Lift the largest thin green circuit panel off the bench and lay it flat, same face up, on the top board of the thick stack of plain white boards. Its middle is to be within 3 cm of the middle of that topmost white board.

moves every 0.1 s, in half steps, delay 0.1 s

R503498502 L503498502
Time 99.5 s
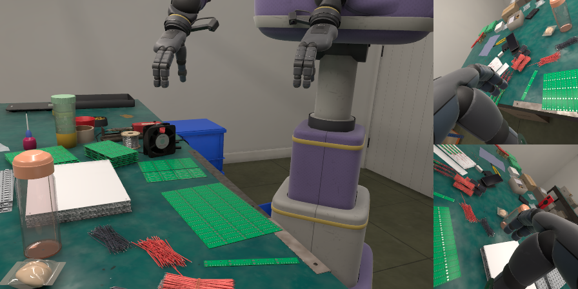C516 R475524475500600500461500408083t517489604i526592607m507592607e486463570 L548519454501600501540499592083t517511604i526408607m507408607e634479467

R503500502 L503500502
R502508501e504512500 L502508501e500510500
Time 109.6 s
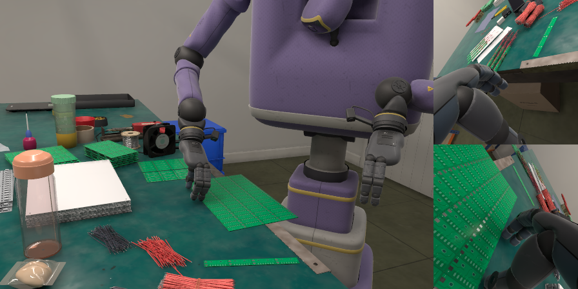C516 R489589469478597490536498407056t517507606i526578606m507578606e478516561 L579569427501600501540499592083t517511604i526408607m507408607e664520441

R533466535505472540500t500513499i500497500m500499500
R538468538506468545500t500501500i500501500m500501500
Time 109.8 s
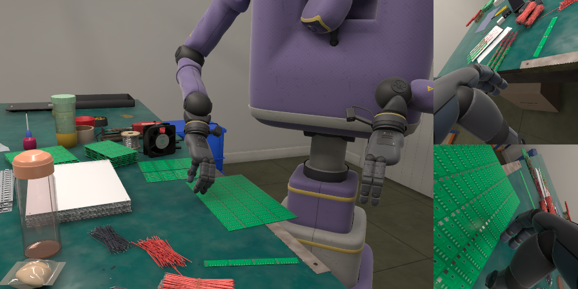C516 R491586471468594489543505410045t517510606i526570607m507570607e479516563 L579569427501600501540499592083t517511604i526408607m507408607e664520441

R539472541506468545500t500504500i500495500m500497500
R541476545506468545500t500498500i500499500m500499500
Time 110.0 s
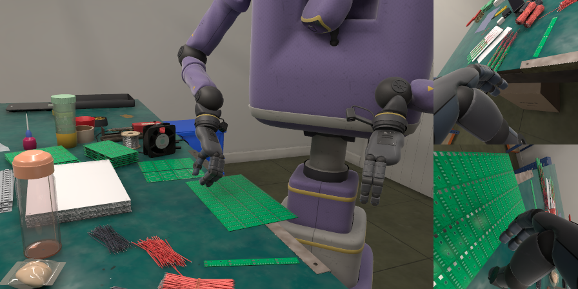C516 R494582475454588487552515416039t517516605i526570607m507570607e481515566 L579569427501600501540499592083t517511604i526408607m507408607e664520441

R543482546507466548500t500504500i500496500m500498500
R542486547507466548500t500499500m500499500
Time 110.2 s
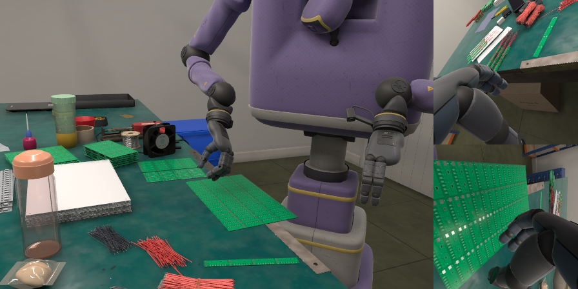C516 R498579480442579482558526423037t517515606i526568607m507568607e484515569 L579569427501600501540499592083t517511604i526408607m507408607e664520441

R543490550505466547500t500504500i500496500m500498500
R543494550505468547500t500498500i500498500
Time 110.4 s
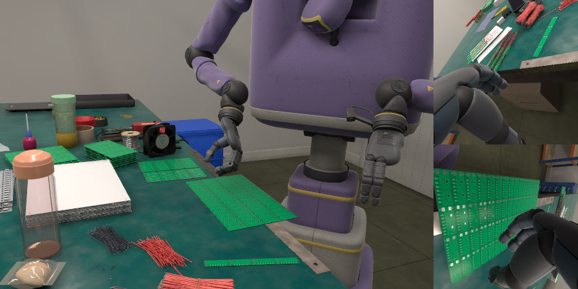C516 R501578483433571478562536430036t517516606i526568607m507568607e487515572 L579569427501600501540499592083t517511604i526408607m507408607e664520441

R544496548505468547500
R543498546506466545500
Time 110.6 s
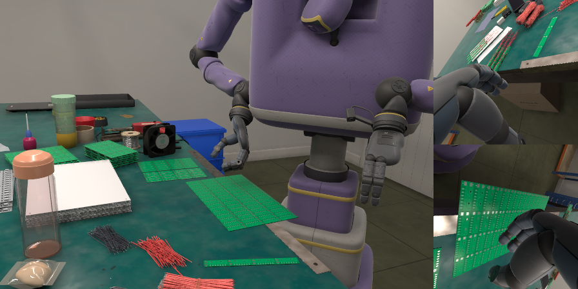C516 R507577490424556468562551441033t517517606i526566607m507566607e491515576 L579569427501600501540499592083t517511604i526408607m507408607e664520441

R543502541508466546500
R544506535505468547500
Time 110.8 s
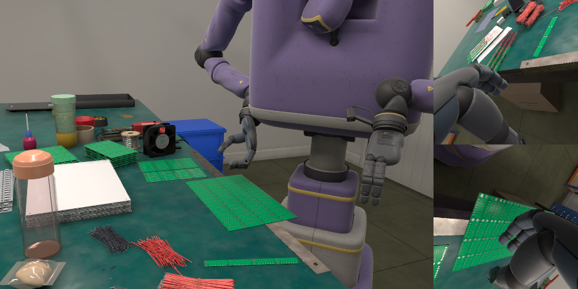C516 R511576494420544459560563450035t517515606i526566607m507566607e494514578 L579569427501600501540499592083t517511604i526408607m507408607e664520441

R545508533505468547500
R546510531506468545500
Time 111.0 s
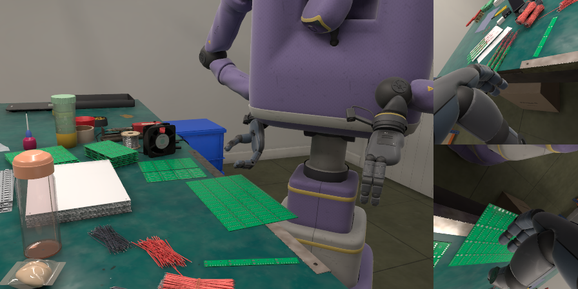C516 R516577498419530450553574458036t517515606i526566607m507566607e498515580 L579569427501600501540499592083t517511604i526408607m507408607e664520441

R544512528506468545500
R542514524506468545500
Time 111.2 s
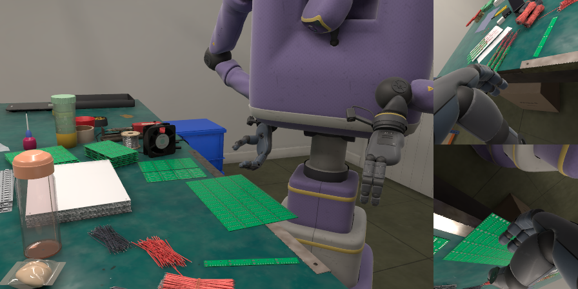C516 R521577501421518441544583466036t517515606i526566607m507566607e502516580 L579569427501600501540499592083t517511604i526408607m507408607e664520441

R534522513506468545500
R526532499506468545500
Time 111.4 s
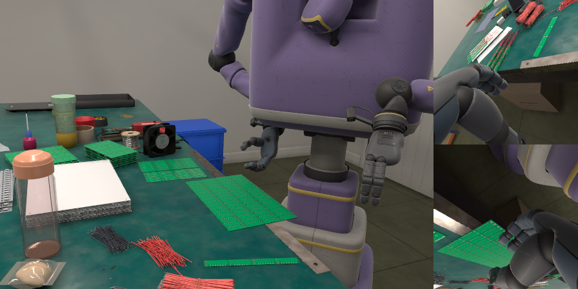C516 R526579503427506432533590473036t517515606i526566607m507566607e506517580 L579569427501600501540499592083t517511604i526408607m507408607e664520441

R518540485505468544500
R514546476506468542500
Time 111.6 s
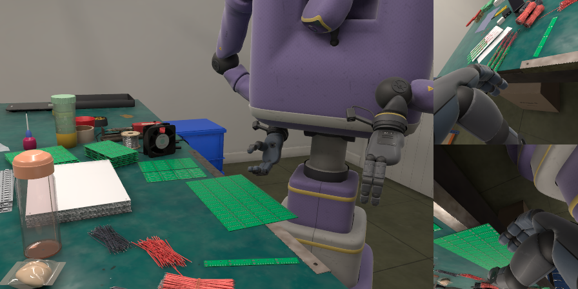C516 R529582503436496423520596479036t517515606i526566607m507566607e508520578 L579569427501600501540499592083t517511604i526408607m507408607e664520441

R511546469507474536500
R511540469505478528500
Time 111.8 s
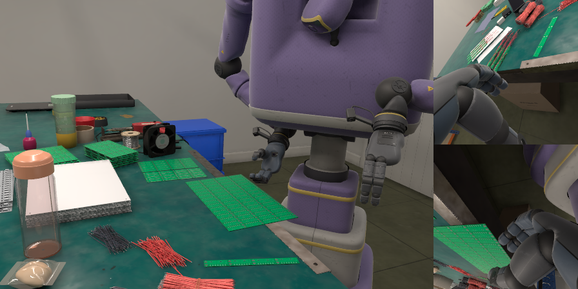C516 R531586501444490418510598481036t517515606i526566607m507566607e510523574 L579569427501600501540499592083t517511604i526408607m507408607e664520441

R510528475503486518500
R507518483501494510500
